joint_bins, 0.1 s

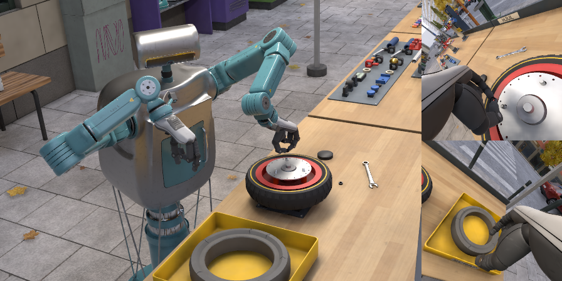R joints 121 64 -70 126 86 -98 61, 447 -259 272, 0 0 -100, 100 -1 0, 32, tips 16 15 124, 15 79 126, 6 44 74. L joints 136 13 -119 101 106 -100 156, 481 140 145, 0 0 -100, -15 -99 0, 2, tips 18 -34 106, 18 -58 108, 6 -45 63. Torso joints 221. Base. Camera 1505 -1185 1020, -64 63 -44, 72 69 -8

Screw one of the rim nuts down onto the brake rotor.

128 128 128 128 128 128 128 83 128 128 128 128 128 128 128 128 128 126 128 127 130 126 130 130 1 128 128 128 128 128 128 128 128 128 128 128 128 128
